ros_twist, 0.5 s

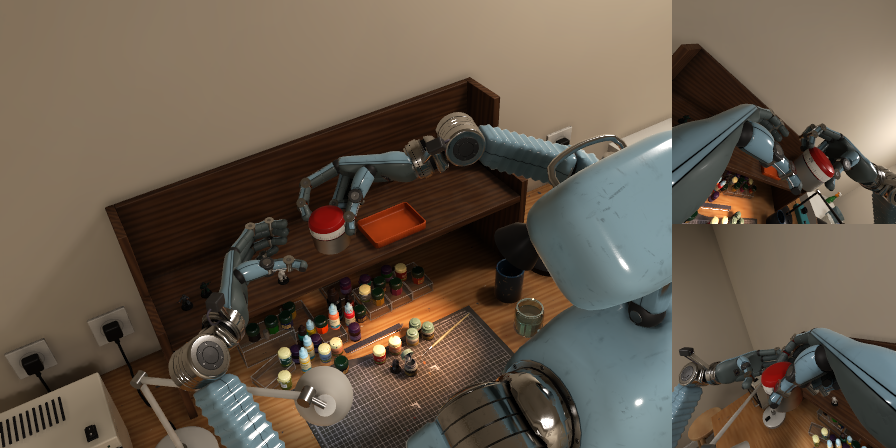R 499 160 531, -44 65 -62, 78 62 9, 57, tips 15 51 129, 27 125 128, 6 125 128, -10 64 58, -22 63 51. L 506 237 502, -12 -99 0, -99 12 0, 86, tips 16 -38 127, 25 -140 128, 6 -140 127, -11 -141 122, -28 -144 106. Camera -304 479 1234, 71 -29 -64, -45 -89 -10

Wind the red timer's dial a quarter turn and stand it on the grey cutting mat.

right_twist: {linear: {x: -0.008, y: -0.010, z: 0.006}, angular: {x: 0.00, y: 0.01, z: 0.05}}
right_gripper: {position: 0.042}
right_thumb: {thumb_x: 0.000, thumb_y: 0.000, thumb_z: 0.000}
right_index: {index_x: 0.000, index_y: 0.000, index_z: 0.000}
right_middle: {middle_x: 0.000, middle_y: 0.000, middle_z: 0.000}
right_ring: {ring_x: 0.000, ring_y: 0.000, ring_z: 0.000}
right_little: {little_x: 0.000, little_y: 0.000, little_z: 0.000}
left_twist: {linear: {x: 0.000, y: -0.004, z: -0.001}, angular: {x: 0.00, y: 0.01, z: -0.02}}
left_gripper: {position: 0.086}
left_thumb: {thumb_x: 0.000, thumb_y: 0.000, thumb_z: 0.000}
left_index: {index_x: 0.000, index_y: 0.000, index_z: 0.000}
left_middle: {middle_x: 0.000, middle_y: 0.000, middle_z: 0.000}
left_ring: {ring_x: 0.000, ring_y: 0.000, ring_z: 0.000}
left_little: {little_x: 0.000, little_y: 0.000, little_z: 0.000}
